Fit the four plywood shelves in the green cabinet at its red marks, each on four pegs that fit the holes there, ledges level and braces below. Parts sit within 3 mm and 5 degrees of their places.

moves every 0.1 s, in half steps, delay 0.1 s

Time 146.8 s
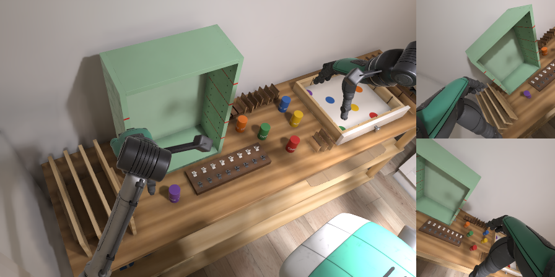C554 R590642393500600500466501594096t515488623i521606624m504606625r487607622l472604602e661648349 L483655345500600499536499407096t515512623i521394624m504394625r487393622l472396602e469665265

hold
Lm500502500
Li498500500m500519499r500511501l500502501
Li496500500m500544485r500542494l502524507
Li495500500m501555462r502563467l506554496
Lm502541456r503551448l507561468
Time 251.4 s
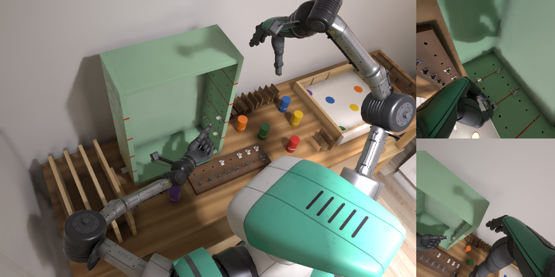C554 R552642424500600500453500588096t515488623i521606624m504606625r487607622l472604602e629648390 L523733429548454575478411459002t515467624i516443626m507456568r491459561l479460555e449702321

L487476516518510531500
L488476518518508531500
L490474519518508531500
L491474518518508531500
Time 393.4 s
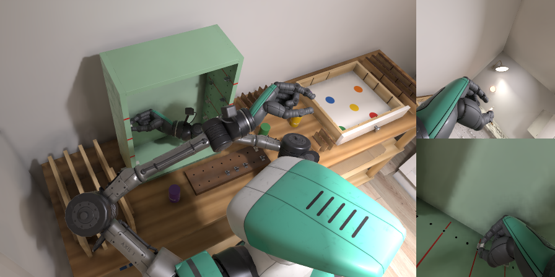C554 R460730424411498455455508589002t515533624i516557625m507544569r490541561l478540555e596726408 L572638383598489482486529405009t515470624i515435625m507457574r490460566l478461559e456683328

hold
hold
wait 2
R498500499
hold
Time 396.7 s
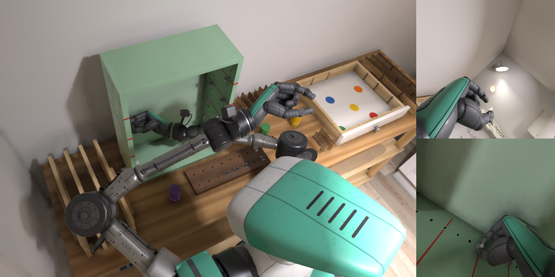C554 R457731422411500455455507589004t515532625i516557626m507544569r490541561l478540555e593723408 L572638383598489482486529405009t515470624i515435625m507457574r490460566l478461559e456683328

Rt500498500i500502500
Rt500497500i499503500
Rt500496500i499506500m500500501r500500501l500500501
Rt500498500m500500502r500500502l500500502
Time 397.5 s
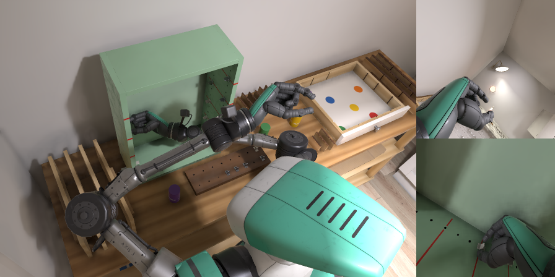C554 R457730422411500455455507589010t515529625i515564626m507544571r490540564l479539559e593723408 L572638383598489482486529405009t515470624i515435625m507457574r490460566l478461559e456683328

R514500507m500500502
R523500513
R532500514m500500502
R547502509503502499500
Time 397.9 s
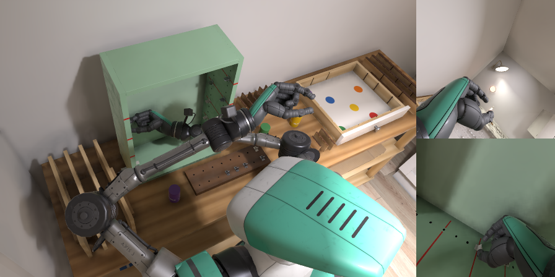C554 R460731424411500455455507589010t515529625i515564626m507544573r490540566l479539559e596723408 L572638383598489482486529405009t515470624i515435625m507457574r490460566l478461559e456683328

R557504497507502500500
R558508466517496499500
R554512440527488496500
R553512434530482491500
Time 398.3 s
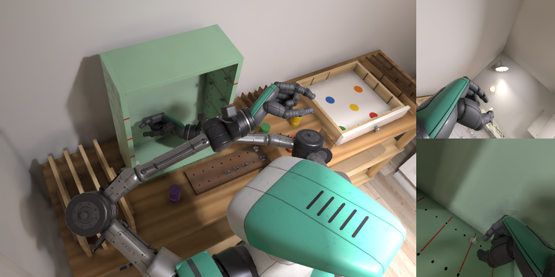C554 R472733420411505454454500589010t515529625i515564626m507544574r490540566l479539559e607723410 L572638383598489482486529405009t515470624i515435625m507457574r490460566l478461559e456683328

R555512443530478491500
R560512453528478490500
R564512461529478488500
R567510468530478487500
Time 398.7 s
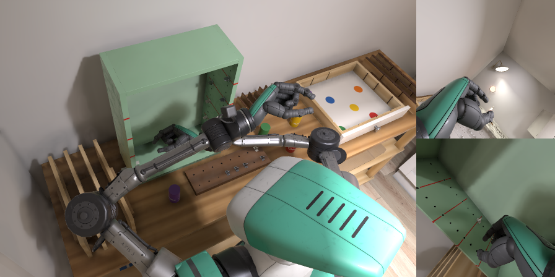C554 R485736409419522445442485580010t515529625i515564626m507544574r490540566l479539559e620720411 L572638383598489482486529405009t515470624i515435625m507457574r490460566l478461559e456683328

R568510470529478485500
R570510474528478487500
R574510479528476487500
R575510485526476486500
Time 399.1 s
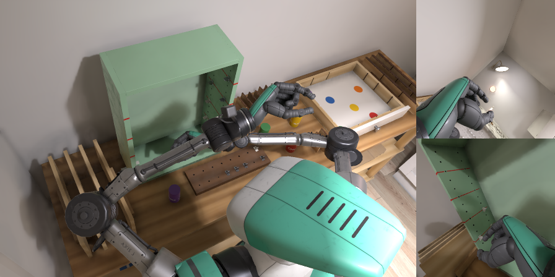C554 R501739402432542440428476566010t515529625i515564626m507544574r490540566l479539559e633715409 L572638383598489482486529405009t515470624i515435625m507457574r490460566l478461559e456683328

R575510488526478486500
R575510492529478485500
R577508496528476487500e550482478
R577510500528476487500
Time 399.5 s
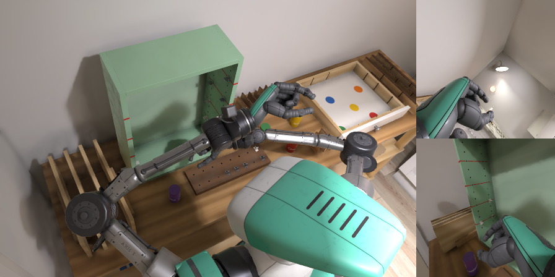C554 R518742400446560441417473548010t515529625i515564626m507544574r490540566l479539559e645714405 L572638383598489482486529405009t515470624i515435625m507457574r490460566l478461559e456683328

R576510505528476487500
R576510512528476487500
R577510517527476489500
R574510525527476489500
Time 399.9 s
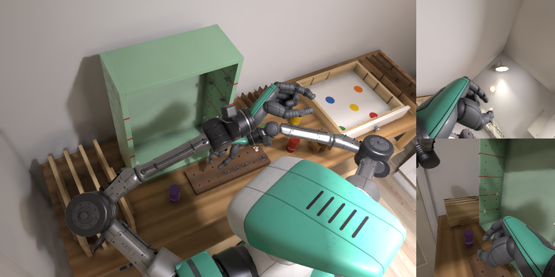C554 R535745402462576447408473527010t515529625i515564626m507544574r490540566l479539559e655710399 L572638383598489482486529405009t515470624i515435625m507457574r490460566l478461559e456683328

R572512536527476489500
R570512546527476492500
R567510554527476492500
R566512560527476492500
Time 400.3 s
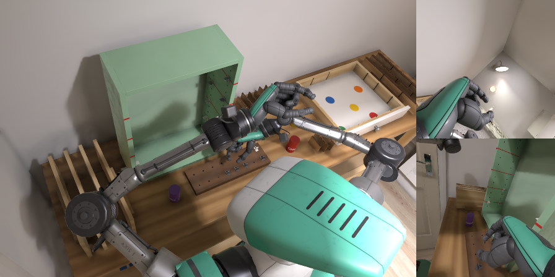C554 R551748411476588458403476506010t515529625i515564626m507544574r490540566l479539559e661708395 L572638383598489482486529405009t515470624i515435625m507457574r490460566l478461559e456683328

R561512564527476492500
R557512566526474493500e493492507
R553512569526474493500
R549516568528476494500
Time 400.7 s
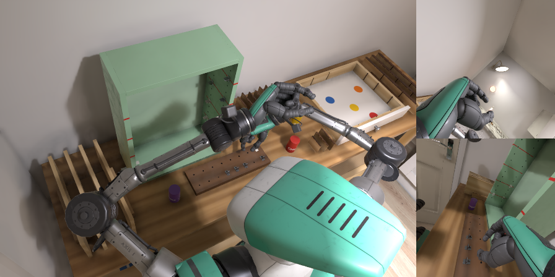C554 R565751425487595473403482483010t515529625i515564626m507544574r490540566l479539559e661707395 L572638383598489482486529405009t515470624i515435625m507457574r490460566l478461559e456683328

R545520563528476494500
R537522553526476493500
R531524544522478493500
R522534529516484494500
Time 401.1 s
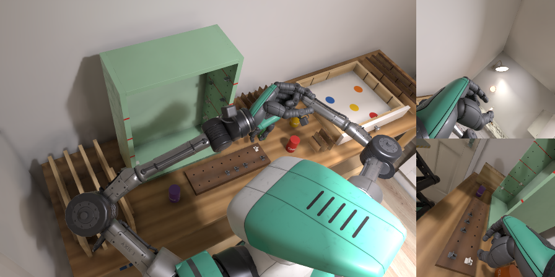C554 R574756439494599490407491463010t515529625i515564626m507544574r490540566l479539559e658707397 L572638383598489482486529405009t515470624i515435625m507457574r490460566l478461559e456683328

R513540513511490498500
R506536502
R502524497
R501512496
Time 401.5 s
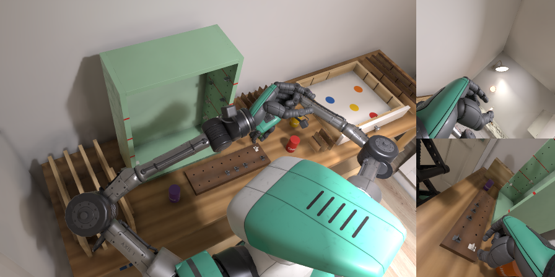C554 R577764442496600496410495457010t515529625i515564626m507544574r490540566l479539559e657709398 L572638383598489482486529405009t515470624i515435625m507457574r490460566l478461559e456683328

hold
hold
hold
R501514496498502499500
R503528492
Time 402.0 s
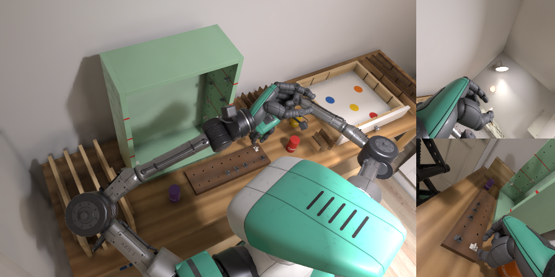C554 R577765441496600496410495457010t515529625i515564626m507544574r490540566l479539559e657709398 L572638383598489482486529405009t515470624i515435625m507457574r490460566l478461559e456683328

R503530492
R502522494
R502514494
R502508497
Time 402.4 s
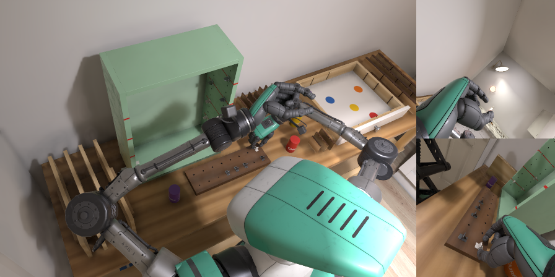C554 R577771440497600496409495458010t515529625i515564626m507544574r490540566l479539559e658711397 L572638383598489482486529405009t515470624i515435625m507457574r490460566l478461559e456683328

hold
hold
hold
Rt500507500i501494500
hold
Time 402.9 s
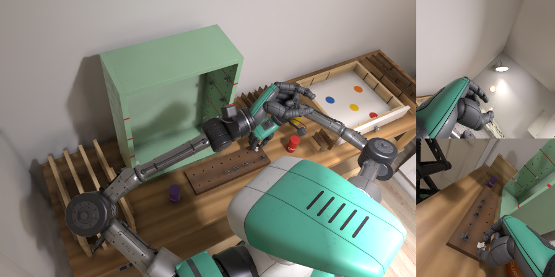C554 R578772439497600496409495458010t515529625i515564626m507544574r490540566l479539559e658711397 L572638383598489482486529405009t515470624i515435625m507457574r490460566l478461559e456683328

Rt500507500i501494500
Rt500506500i501494500
Rt500505498i500495498m500500499
Ri500494498m500500497r500500498l500500498
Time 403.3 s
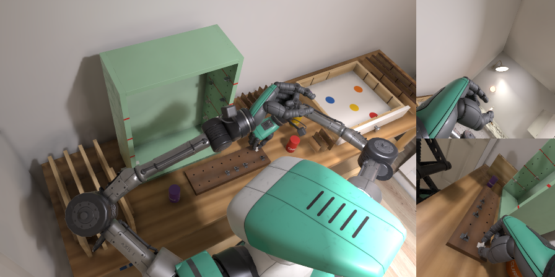C554 R578772439497600496409495458002t515535626i516559627m507544574r490540566l479539559e658711397 L572638383598489482486529405009t515470624i515435625m507457574r490460566l478461559e456683328

Rr500500497
Ri501495498m500500497l500500497
Rm500500497r500500497
hold
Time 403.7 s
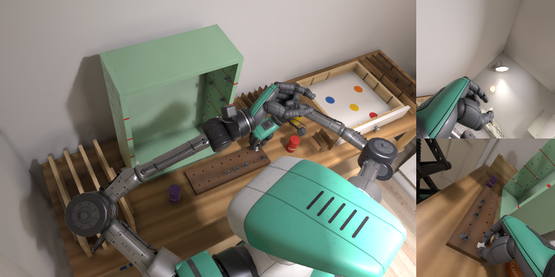C554 R578772439497600496409495458002t515535624i516558626m507544571r490540563l479539557e658711397 L572638383598489482486529405009t515470624i515435625m507457574r490460566l478461559e456683328

hold
R500498500t501505499m500500499r500501499l500501499
R500496500
R500494500
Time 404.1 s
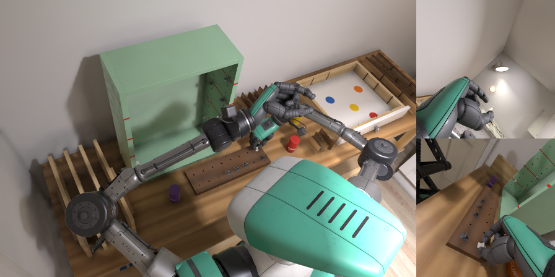C554 R578772439497600496409495458002t515535625i516558625m507544569r490541561l478540555e658711397 L572638383598489482486529405009t515470624i515435625m507457574r490460566l478461559e456683328

R501492498
hold
hold
hold
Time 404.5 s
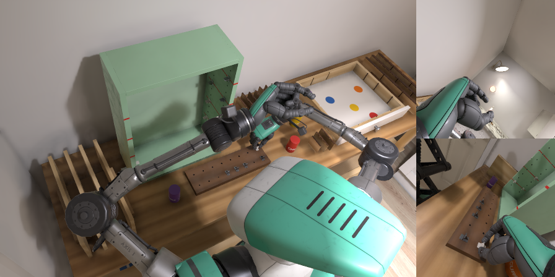C554 R578771439497600496409495458002t515535625i516558625m507544569r490541561l478540555e658711397 L572638383598489482486529405009t515470624i515435625m507457574r490460566l478461559e456683328

R500486500
R500470500
R500450500
R498436496e506478499
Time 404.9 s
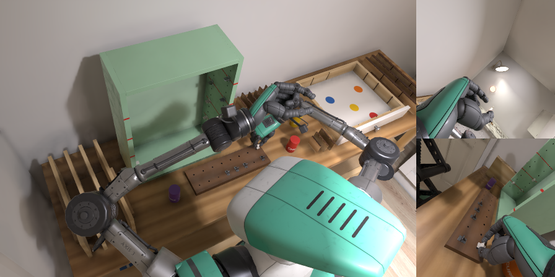C554 R578766440497600496409495458002t515535625i516558625m507544569r490541561l478540555e658710397 L572638383598489482486529405009t515470624i515435625m507457574r490460566l478461559e456683328

R486436481491508503500
R474446463478518505500
R464460450472522506500
R455470444471522507500
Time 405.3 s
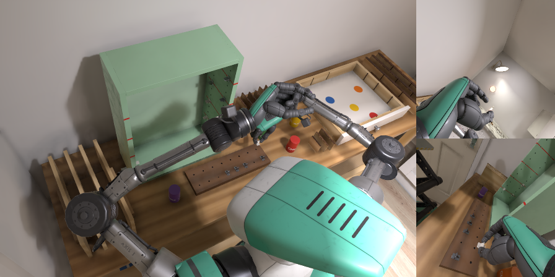C554 R574753434494599486406489467002t515535625i516558625m507544569r490541561l478540555e660706396 L572638383598489482486529405009t515470624i515435625m507457574r490460566l478461559e456683328

R449478440468522508500
R445480438468522508500
R442480435471520507500
R439482436471520507500
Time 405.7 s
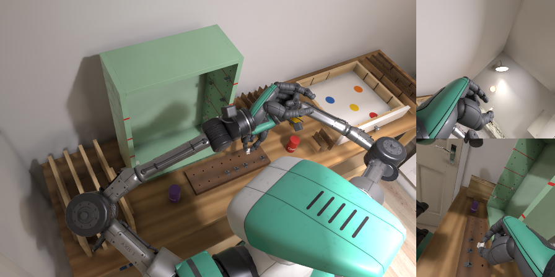C554 R562748420485593466403479486002t515535625i516558625m507544569r490541561l478540555e661707395 L572638383598489482486529405009t515470624i515435625m507457574r490460566l478461559e456683328

R437482439468520508500
R437484446468520508500e489500509
R434484454470522509500e489504509
R434484461471522507500e482512512
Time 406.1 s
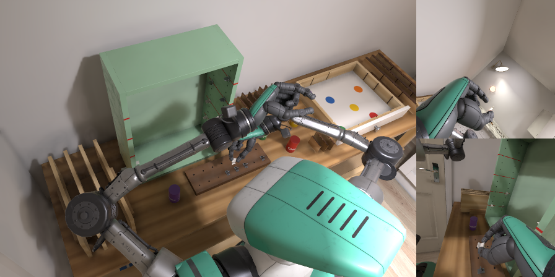C554 R548744407474582449404473506002t515535625i516558625m507544569r490541561l478540555e660708396 L572638383598489482486529405009t515470624i515435625m507457574r490460566l478461559e456683328

R435486471471522507500e478514515
R434486480472522510500
R434486487472522510500
R434486495471522507500i500496499
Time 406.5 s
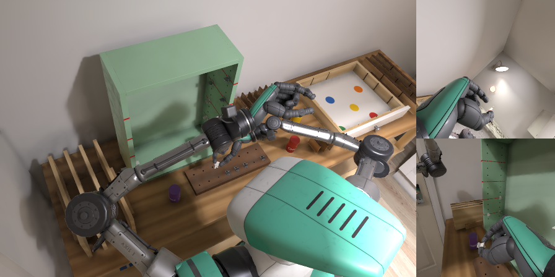C554 R532741401460568438408471528002t515535625i516558625m507544569r490541561l478540555e655711400 L572638383598489482486529405009t515470624i515435625m507457574r490460566l478461559e456683328

R435486500471524507500
R435488505472524510500
R435488507472522510500
R436488510472522510500
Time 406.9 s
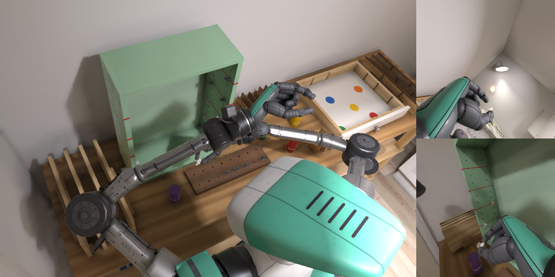C554 R517737401445551433417474549002t515535625i516559626m507544569r490541561l478540555e647715404 L572638383598489482486529405009t515470624i515435625m507457574r490460566l478461559e456683328

R438490514473524508500
R438492514473524508500
R437490516472522510500
R440492515472522510500
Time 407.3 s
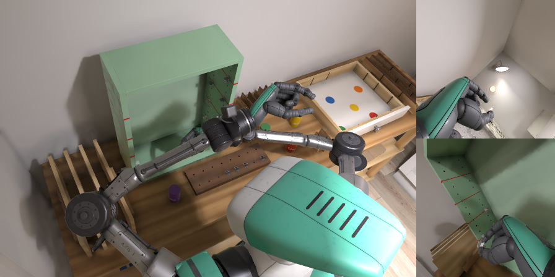C554 R503734404432532435428482567002t515535625i516559626m507544569r490541561l478540555e638718407 L572638383598489482486529405009t515470624i515435625m507457574r490460566l478461559e456683328

R440492515472522510500
R440492515472522510500
R442494512472522510500
R443494510472520510500
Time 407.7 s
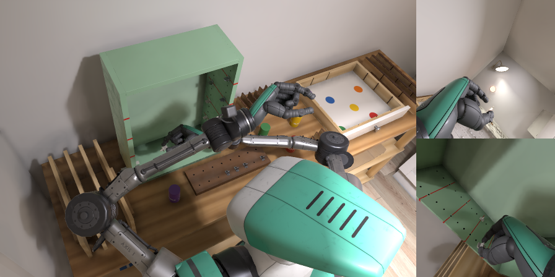C554 R489732407420513441440493580002t515535625i516559626m507544569r490541561l478540555e627722409 L572638383598489482486529405009t515470624i515435625m507457574r490460566l478461559e456683328

R446496505473518508500
R450498500476516508500e450502503
R453498491483510503500e452496504
R458498484492506502500e456496502
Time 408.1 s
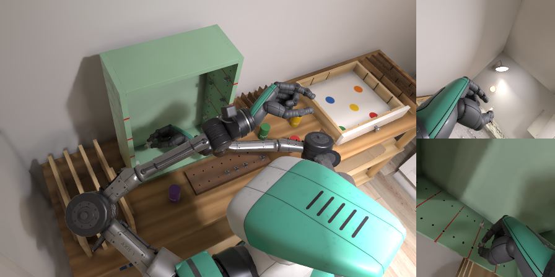C554 R477731408413498451451505587002t515535625i516559626m507544569r490541561l478540555e616724410 L572638383598489482486529405009t515470624i515435625m507457574r490460566l478461559e456683328

R468500483
R477496487
hold
R499500497
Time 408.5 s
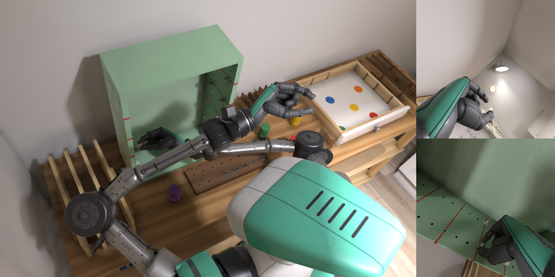C554 R471730406412496452452507588002t515535625i516559626m507544569r490541561l478540555e608724410 L572638383598489482486529405009t515470624i515435625m507457574r490460566l478461559e456683328

R501500498
hold
hold
R498496496503500499500
R496496495507502497500
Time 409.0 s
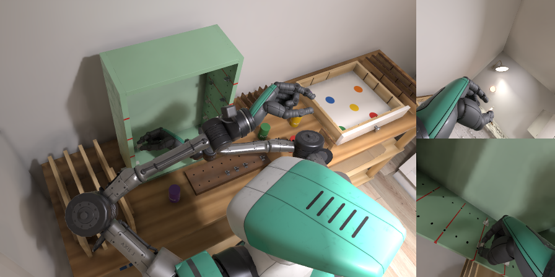C554 R471730405412497452452507588002t515535625i516559626m507544569r490541561l478540555e608724410 L572638383598489482486529405009t515470624i515435625m507457574r490460566l478461559e456683328

R496496495
R495500497
hold
hold
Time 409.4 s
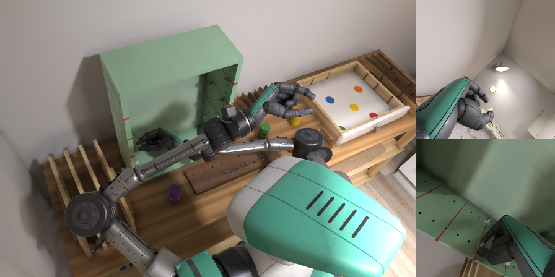C554 R470730405412499453453505588002t515535625i516559626m507544569r490541561l478540555e607721411 L572638383598489482486529405009t515470624i515435625m507457574r490460566l478461559e456683328

R500498500
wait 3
R498500499
R497500498
R496502499
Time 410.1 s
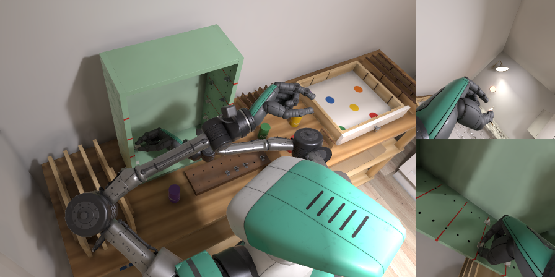C554 R469730404412499453453505588002t515535625i516559626m507544569r490541561l478540555e606722411 L572638383598489482486529405009t515470624i515435625m507457574r490460566l478461559e456683328

hold
hold
R501498498
hold
R499500497
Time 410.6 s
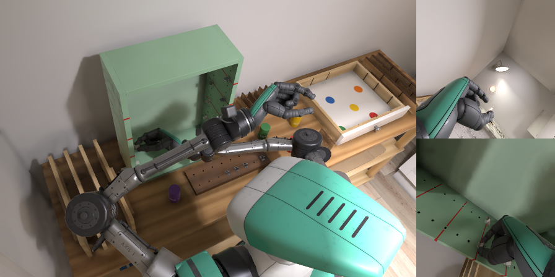C554 R469730404412499453453505588002t515535625i516559626m507544569r490541561l478540555e606722410 L572638383598489482486529405009t515470624i515435625m507457574r490460566l478461559e456683328

R498500499
R499500502
hold
R499498497
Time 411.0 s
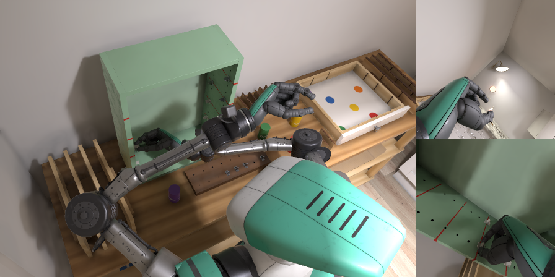C554 R469730405412499453453505588002t515535625i516559626m507544569r490541561l478540555e606722410 L572638383598489482486529405009t515470624i515435625m507457574r490460566l478461559e456683328

R499498497
hold
R500500500
hold
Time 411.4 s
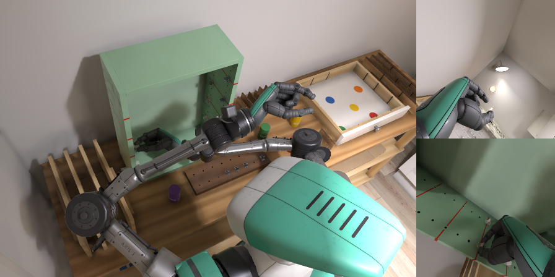C554 R468730404412499453453505588002t515535625i516559626m507544569r490541561l478540555e605722410 L572638383598489482486529405009t515470624i515435625m507457574r490460566l478461559e456683328

hold
R497498498
R493498496502500501500
R493498496
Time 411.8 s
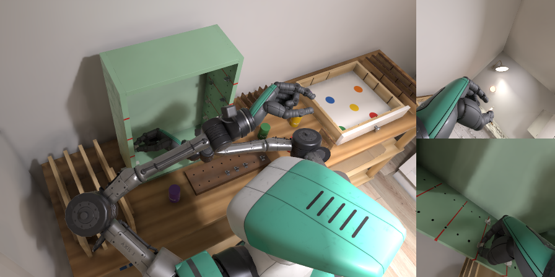C554 R468730404412499453453505588002t515535625i516559626m507544569r490541561l478540555e605722410 L572638383598489482486529405009t515470624i515435625m507457574r490460566l478461559e456683328

R493500496
hold
R498500499
hold
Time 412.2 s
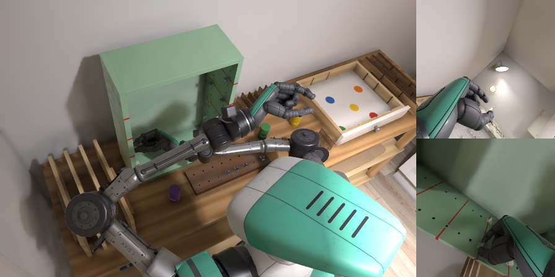C554 R467730403412499453453504588002t515535625i516559626m507544569r490541561l478540555e604722410 L572638383598489482486529405009t515470624i515435625m507457574r490460566l478461559e456683328

hold
Rt500503499i500498499
Rt500501500i500500501
Rt500499500i500501500
Rt500498500i500501500
Rt500497500i500502499
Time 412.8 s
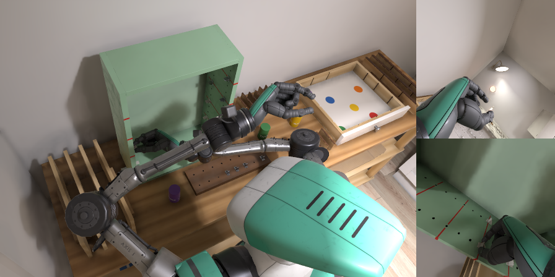C554 R467730403412499453453504588003t515535625i516560626m507544569r490541561l478540555e604722410 L572638383598489482486529405009t515470624i515435625m507457574r490460566l478461559e456683328

Rt500497500i499503500
Rt500496500i499504500m500500502r500500502l500500502
Rm500499503l501499503
Rm500499504r500500503
